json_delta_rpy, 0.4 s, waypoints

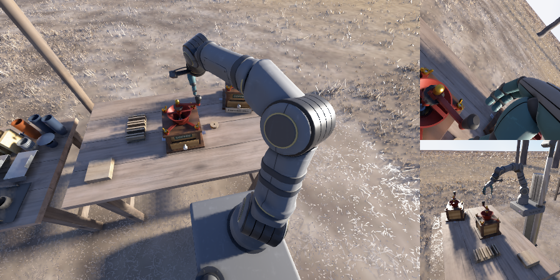R 550 102 1133, 1 0 -100, 100 0 1, 52, tips 12 7 104, 18 72 105, 3 72 105. Base. Head -11 54. Camera 11 144 1524, 57 -12 -81, -20 -98 0

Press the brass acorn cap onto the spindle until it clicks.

{"arm": {"position": {"x": -4.4, "y": -7.1, "z": 8.6}, "rotation": {"roll": -0.1, "pitch": 0.2, "yaw": 0.0}, "grip": 0.87, "thumb": {"thumb_x": 0.1, "thumb_y": -9.5, "thumb_z": 0.1}, "index": {"index_x": -0.1, "index_y": 8.6, "index_z": 0.1}, "middle": {"middle_x": 0.0, "middle_y": 8.3, "middle_z": 0.2}}, "base": {"forward": -0.1, "left": 0.0, "turn_left": 0.0}, "head": {"pan": 0.0, "tilt": -0.2}}
